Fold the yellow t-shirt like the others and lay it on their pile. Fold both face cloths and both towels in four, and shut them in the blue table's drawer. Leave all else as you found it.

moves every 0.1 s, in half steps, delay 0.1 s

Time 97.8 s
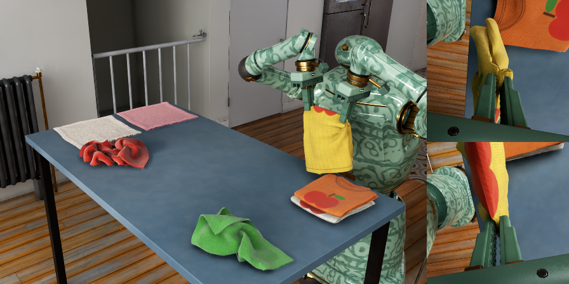C523 R575627620513598486426500433007e529608678 L597628593488598515421500438008e657607549

hold
hold
hold
hold
hold
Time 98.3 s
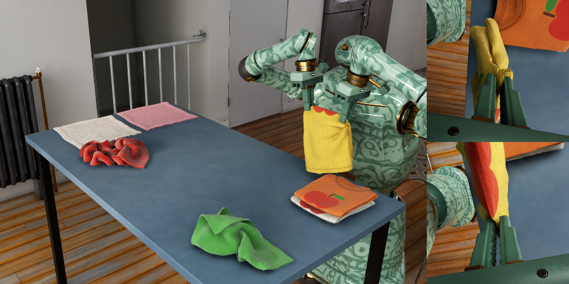C523 R575627620513598486426500433007e529608678 L597628593488598515421500438008e657607549

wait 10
R511498497 L511498497
R521498492 L523498493
R534498486 L535498488500498500500
R542500482500498500500 L543498484
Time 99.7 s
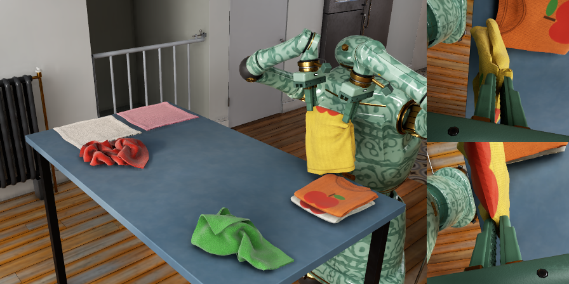C523 R579627618513598486426500433007e531608675 L601628592488598515422500438008e661607548

R546500481 L548498482500498500500
R547498479 L549498480
R545498479 L547498479499498497500
R543500476500498500500 L545500479499498497500
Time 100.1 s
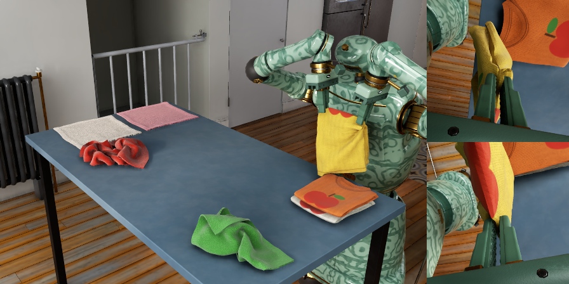C523 R588627613513598486426500432007e537607667 L611628587487598515423500437008e671609546

R540500473 L542500476
R541500471 L541500471500498500500
R540500469 L540500469
R538502468 L538502468
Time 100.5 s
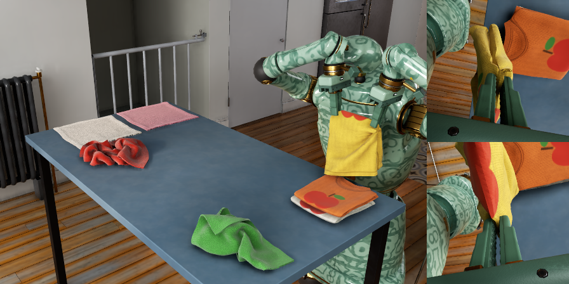C523 R597627607513598487427500432007e544605660 L619628581487598515424500436008e682612546

R531508468 L531508468
R524516472 L524516470
R507530477 L507528477
R490540484 L490538484
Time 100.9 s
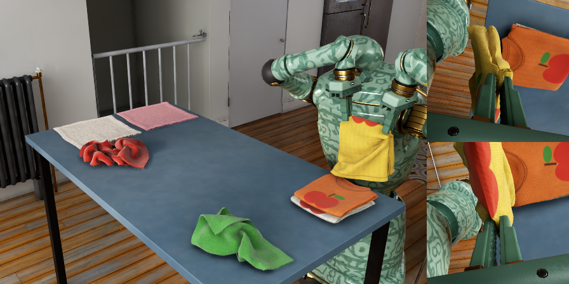C523 R602630601513598486427500432007e549606656 L624631575487598515424500436008e688615547

R481542488 L482542486
R477540486 L478542484
R476538482 L476536482
R476534477 L475532479
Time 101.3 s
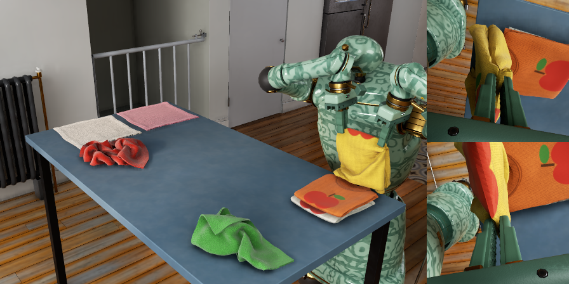C523 R597640597513598486427500432007e546613655 L620641571488598515424500436008e688620545

R472530476 L473528474
R469526473 L471526474
R469524473 L469526473
R469524473 L469526473
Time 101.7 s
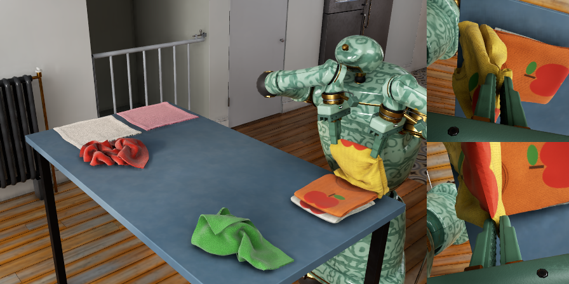C523 R591646592513598486427501432007e545616655 L614646566488598515423501436008e686622544

R469526473 L469524471
R469526473 L469524473
R471524474 L469524473
R471524474 L469524473
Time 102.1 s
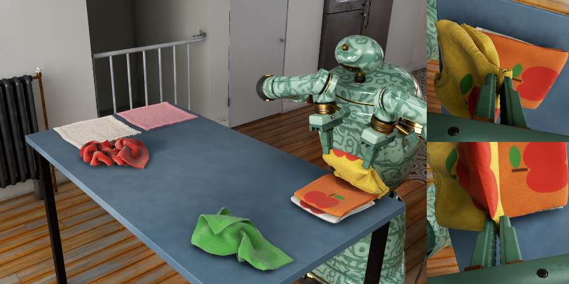C523 R584652585513598486427501432007e545620654 L606653559488598515424501436008e680624543

R471526474 L471526474
R471528474 L471528474e482500498
R472528476 L473530474e482502498
R472530476 L474530477
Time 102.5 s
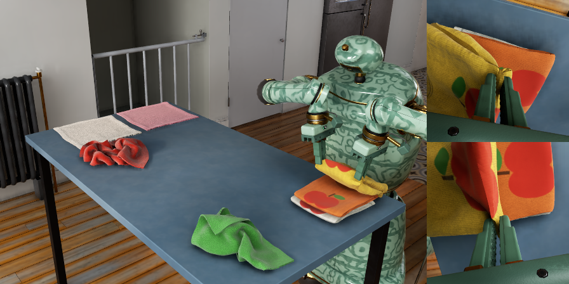C523 R578658579514598487427501432007e545622652 L601658554488598515423501436008e677625542

R473534479 L475534479
R475536479 L475536479
R477538480 L477536480
R480538483 L478536483
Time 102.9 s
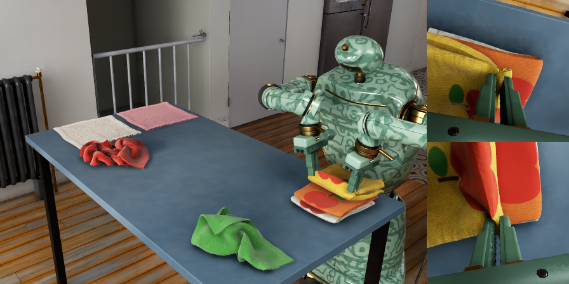C523 R572665575514598486427501432007e546626651 L595666549488598515423500436008e673627542

R485530487 L483530486
R490522493 L490522491
R495510496 L495510496
L498504499
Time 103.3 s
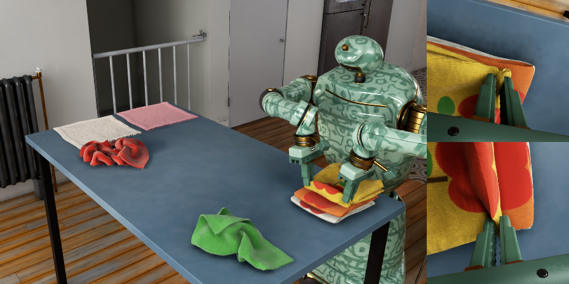C523 R569672572513598486427500432007e547630649 L592672546488598515424500436008e670630541

hold
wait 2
R500494500 L500494500
R498488499 L500488500
R497488497 L497488497
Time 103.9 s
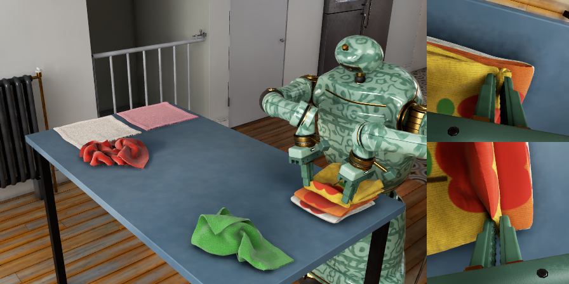C523 R569671572513598486427500432007e547630649 L592672546488598515424500436008e670630541

R494492494 L493492496
R492496493 L490496493
R490498493 L490498493
hold
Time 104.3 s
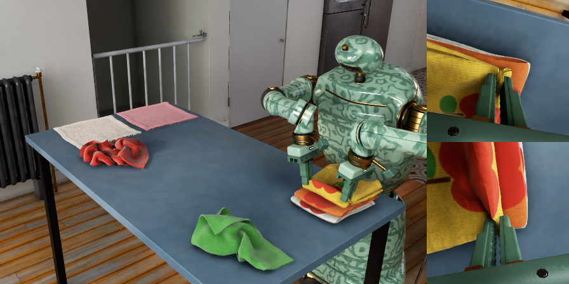C523 R568670571513598486427501432007e549629648 L590671545488598515424500436008e668629542

hold
L500498500
hold
hold
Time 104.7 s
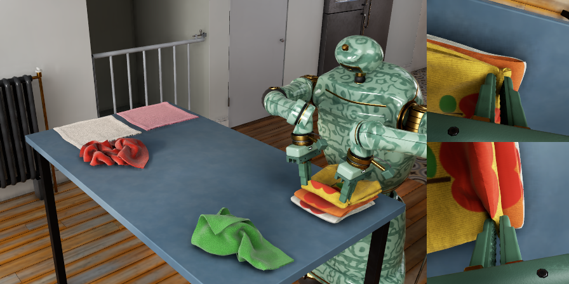C523 R567670570513598486427500432007e549629648 L589670544488598514424500436008e667629542

hold
R495498496500500500538 L495498496500500500537
R488496492 L490496491
R487496489 L487496489
R489496490 L489496490
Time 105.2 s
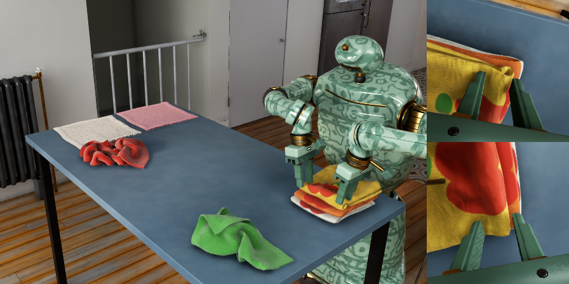C523 R566670569513598486427501432045e550628647 L588670543488598515424500436045e666629542

R492496493 L493496496
L498498499
hold
hold
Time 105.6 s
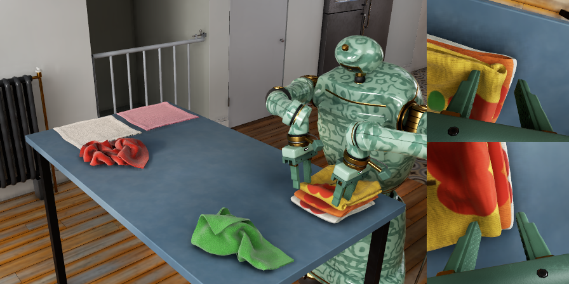C523 R564669567514598486427501432045e552628646 L586670542488598515424500436045e664628542

R499480497 L498482499
R497462497 L495464496
R496440499 L497440497
R497428503 L498426499500502500500
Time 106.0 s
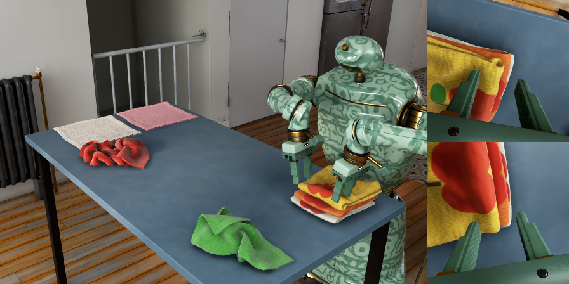C523 R563662567514598486427501432045e555623645 L586663541488598515424500435045e662625543

R495430523499498502500 L502422507500508500500
R487440548500496500500 L504428514500512500500
R479450565 L503438518498512499500
R479458571500498500500e431488558 L503446518498510499500
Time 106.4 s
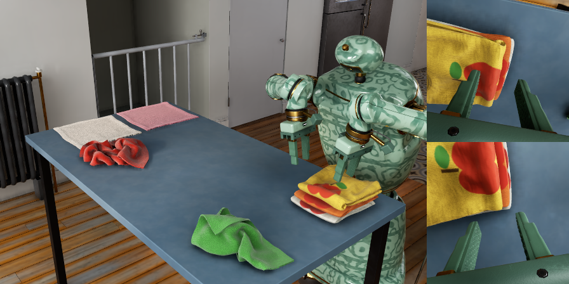C523 R560649575513598486428500431045e548615652 L586648543489598515419500441045e660616545

R480464575 L505456518500510500500
R479468577501498498500 L502462520500508500500
R477472579503494499500 L502470520500508500500
R475474578503492499500 L502476520500508500500
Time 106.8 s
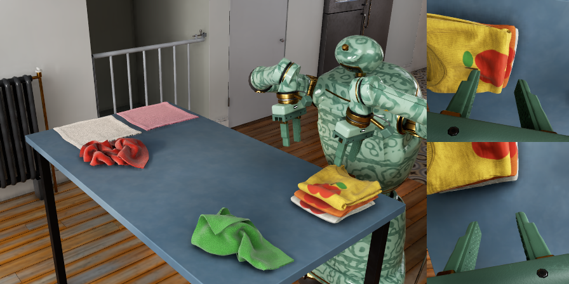C523 R555642591513598486430500429045e536613665 L586640547490598516416500446045e659611547

R475478578503492499500 L501480517500508500500
R472480579500490500500 L501484517500508500500
R472482579500490500500 L500486519500506500500
R472484579503490499500 L500486519500506500500
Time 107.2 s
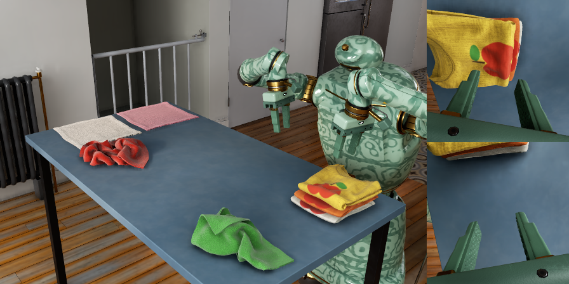C523 R550638608514598487435499424045e527612680 L586636550491598516413500451045e658609548

R472486579503490499500 L499488516500506500500
R470488581503492499500 L499492516500506500500
R470490581500492500500 L498494518500506500500
R470490579500492500500 L498494518500506500500
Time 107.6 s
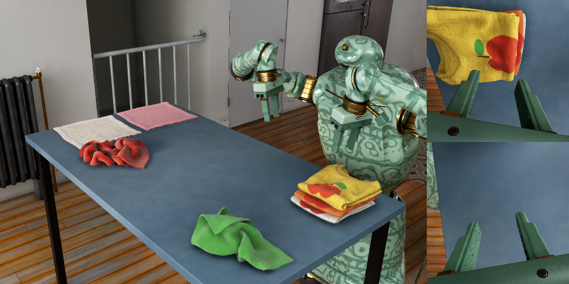C523 R544635622515598488439500421045e523611691 L586634554491598517411500455045e658608548

R477492564502492501500 L498496514500506500500
R483496545 L499498508
R492498525 L501500504
hold
